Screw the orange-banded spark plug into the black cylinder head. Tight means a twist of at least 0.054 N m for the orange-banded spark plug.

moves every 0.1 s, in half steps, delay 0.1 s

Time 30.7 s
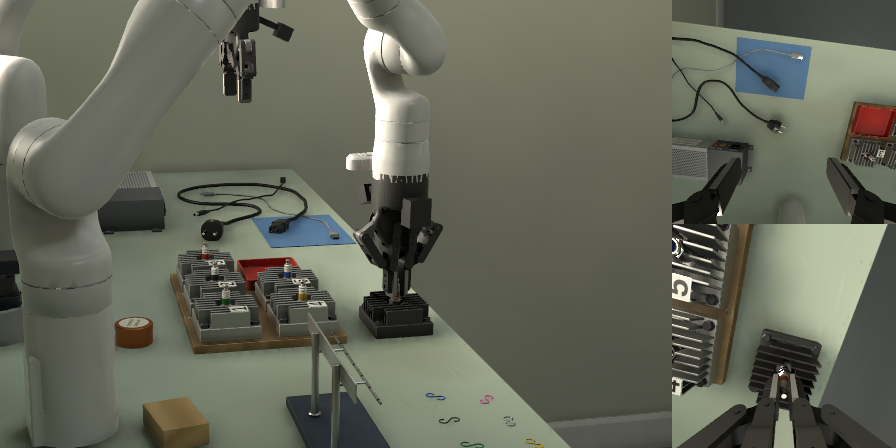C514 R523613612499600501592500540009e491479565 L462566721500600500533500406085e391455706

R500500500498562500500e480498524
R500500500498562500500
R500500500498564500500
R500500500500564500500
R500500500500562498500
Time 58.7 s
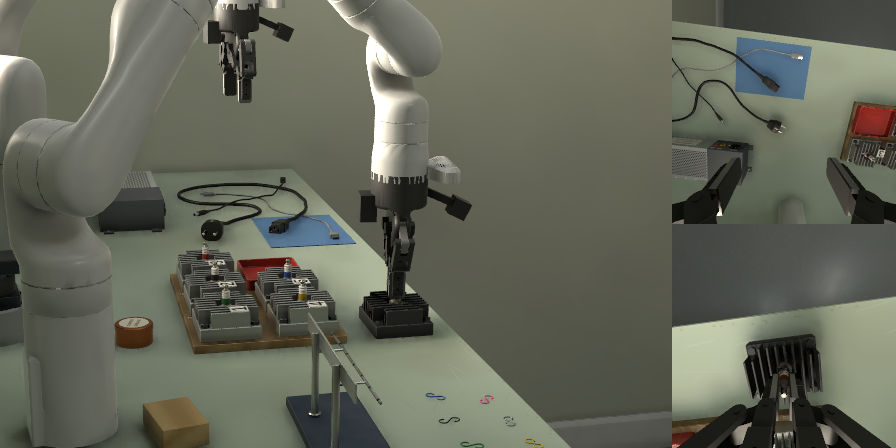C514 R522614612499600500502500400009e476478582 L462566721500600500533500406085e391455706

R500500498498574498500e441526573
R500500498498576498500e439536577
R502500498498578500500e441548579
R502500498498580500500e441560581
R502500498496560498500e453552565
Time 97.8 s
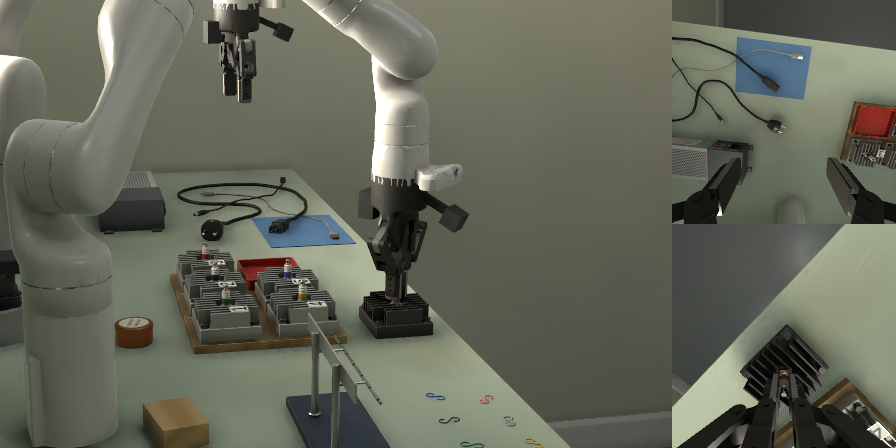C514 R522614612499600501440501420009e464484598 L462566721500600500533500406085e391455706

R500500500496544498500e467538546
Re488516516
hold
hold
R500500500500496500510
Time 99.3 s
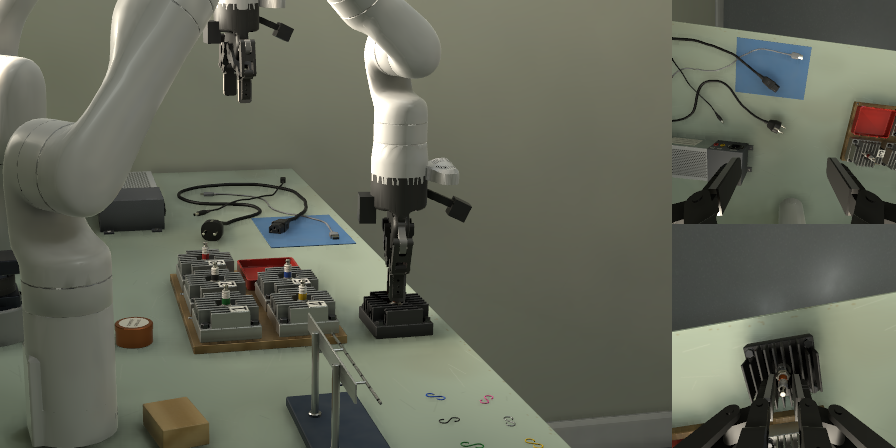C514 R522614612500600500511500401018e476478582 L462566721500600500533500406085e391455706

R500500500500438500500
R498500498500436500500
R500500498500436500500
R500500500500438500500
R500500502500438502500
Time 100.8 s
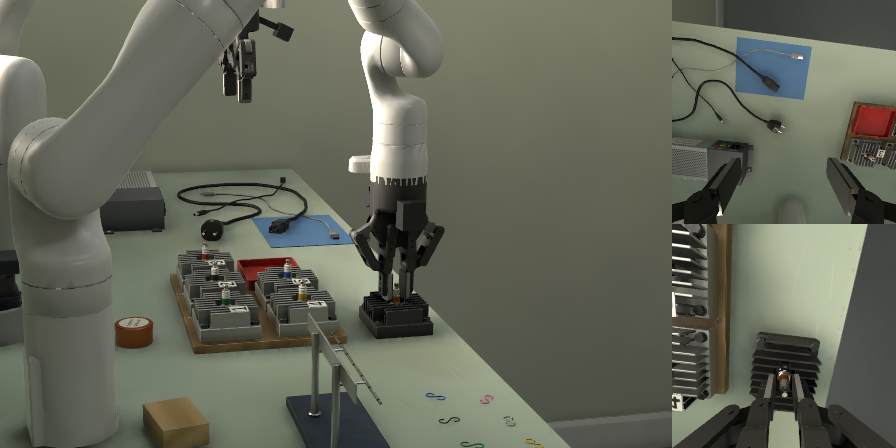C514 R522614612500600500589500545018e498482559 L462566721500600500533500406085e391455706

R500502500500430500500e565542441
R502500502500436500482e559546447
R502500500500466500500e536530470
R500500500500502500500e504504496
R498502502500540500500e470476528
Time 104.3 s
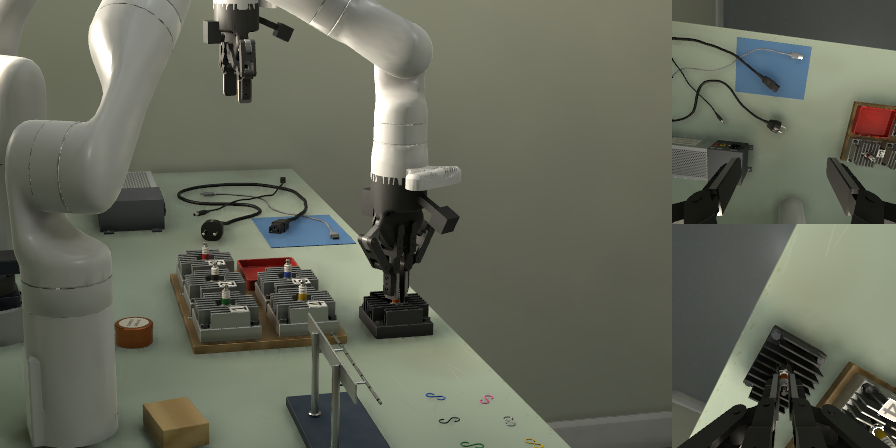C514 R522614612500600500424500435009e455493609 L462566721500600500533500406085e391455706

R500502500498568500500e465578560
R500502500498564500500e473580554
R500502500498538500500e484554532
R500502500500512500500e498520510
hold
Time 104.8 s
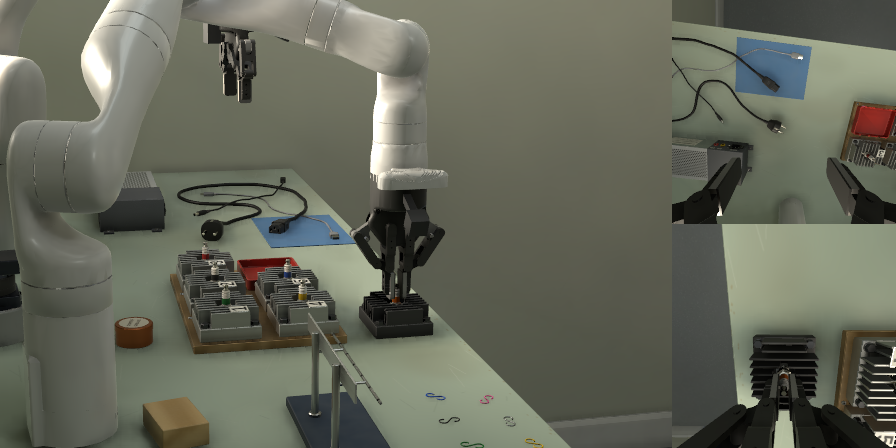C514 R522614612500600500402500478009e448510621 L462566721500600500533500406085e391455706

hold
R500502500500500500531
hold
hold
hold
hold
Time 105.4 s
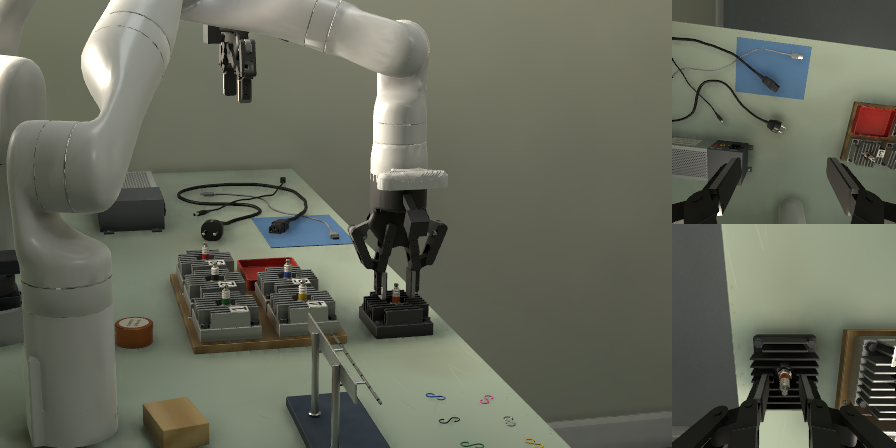C514 R523614612501600500402501479040e448510621 L462566721500600500533500406085e391455706

hold
R500490500
R500472500
R500450500
R500432500
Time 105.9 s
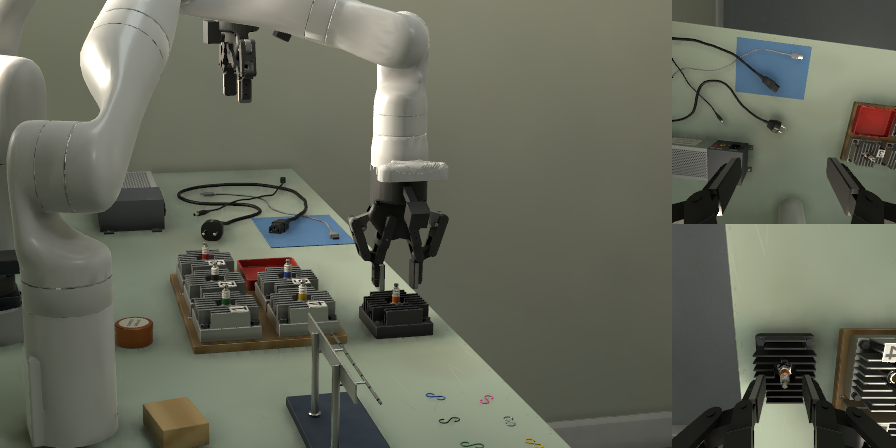C514 R523610612501600500402501479040e447508621 L462566721500600500533500406085e391455706

R500420500e490464480
R500416500e492466480
R498426500e494468480
R500440500
R500460500
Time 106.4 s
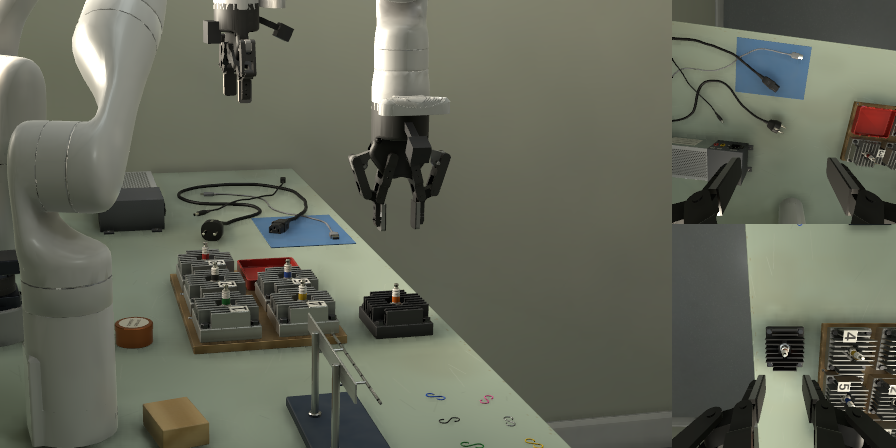C514 R522589612501600500402501479040e444498615 L462566721500600500533500406085e391455706

R500476500
R500488498
hold
hold
hold
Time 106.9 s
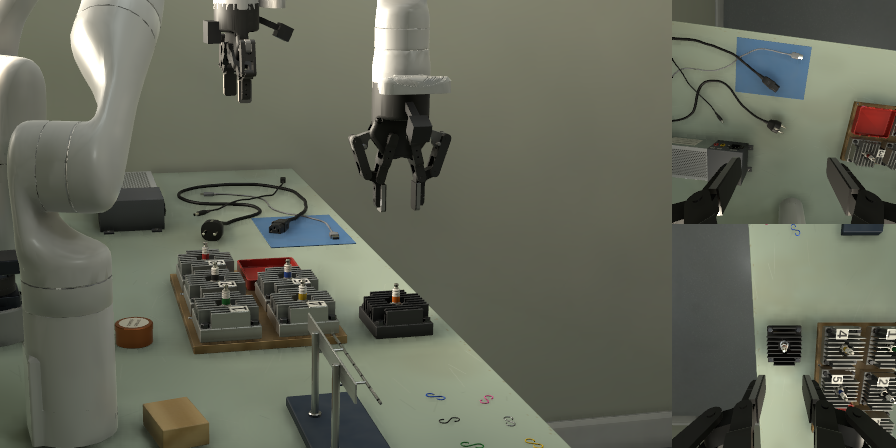C514 R522584612501600500402501479040e444495613 L462566721500600500533500406085e391455706

hold
hold
hold
hold
hold
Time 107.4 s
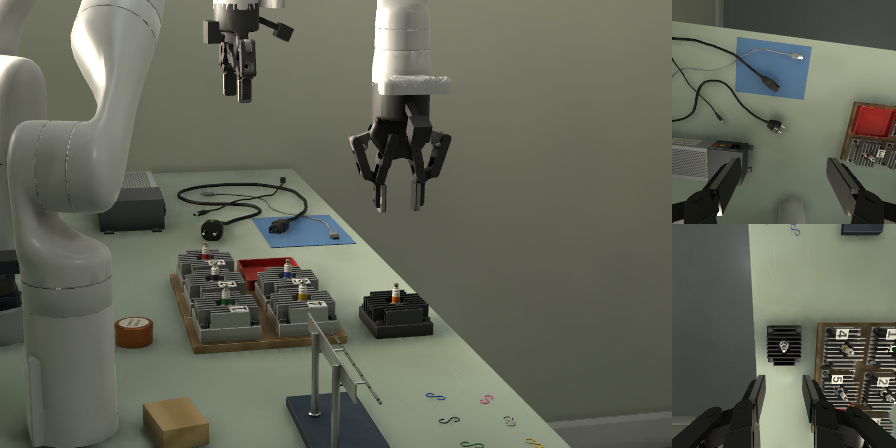C514 R522584612500600500402500479040e444495613 L462566721500600500533500406085e391455706

hold
hold
hold
hold
hold
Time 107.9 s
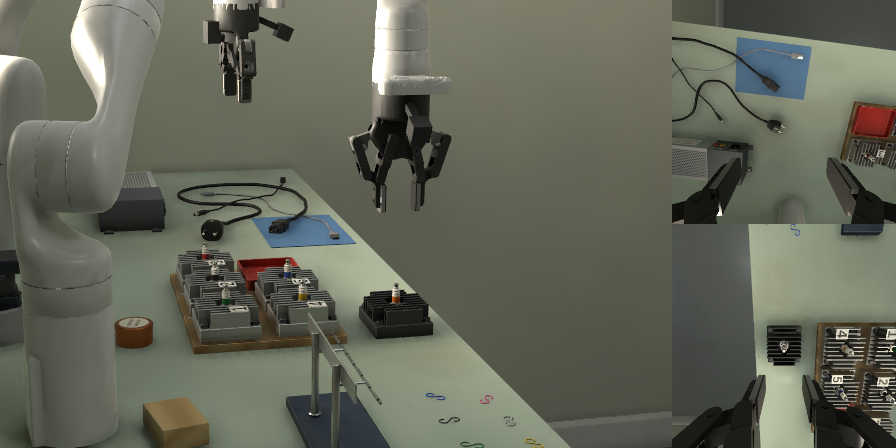C514 R522584612500600500402500479040e444495613 L462566721500600500533500406085e391455706

done
